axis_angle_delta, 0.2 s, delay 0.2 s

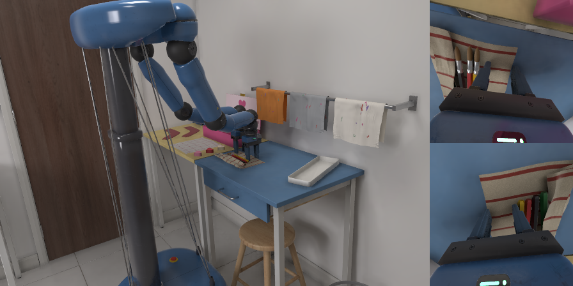R 536 -12 808, 1 0 -100, -100 -1 -1, 46. L 554 123 809, -3 0 -100, 100 0 -3, 45. Base. Camera -519 -1444 1431, 48 83 -29, 85 -52 -7

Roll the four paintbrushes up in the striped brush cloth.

right position: 0.2 -0.1 0.0; rotation: -0.10 1.00 0.01 0.9
left position: 0.0 0.0 0.0
base: 0.0 0.0 0.0
